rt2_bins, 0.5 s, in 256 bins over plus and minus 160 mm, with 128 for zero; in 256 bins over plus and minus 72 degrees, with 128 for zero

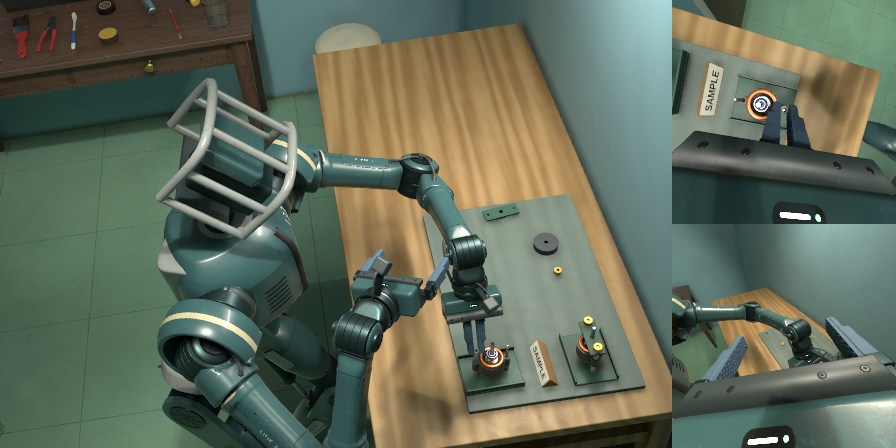R 385 -50 432, 22 94 -25, 96 -17 21, 110. L 494 5 115, 16 -41 -90, -93 -37 1, 10. Base. Camera 596 -992 1635, -22 63 -75, 97 23 -10

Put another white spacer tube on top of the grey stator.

0 128 128 128 128 128 128 0 128 128 118 129 128 128 240 128 128 128
